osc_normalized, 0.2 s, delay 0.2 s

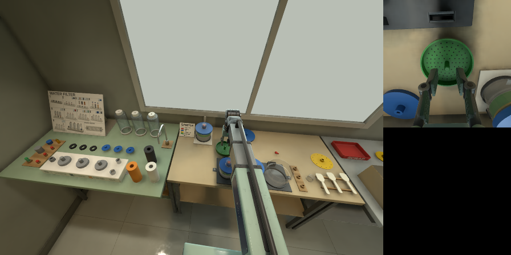R 715 43 64, 0 0 -100, 0 100 0, 34. Base. Camera 38 181 801, 73 9 -67, 13 -99 0

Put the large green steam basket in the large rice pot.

[0.004, 0.001, -0.025, 0.000, 0.000, 0.000, 0.29, 0.000, 0.000, 0.000]
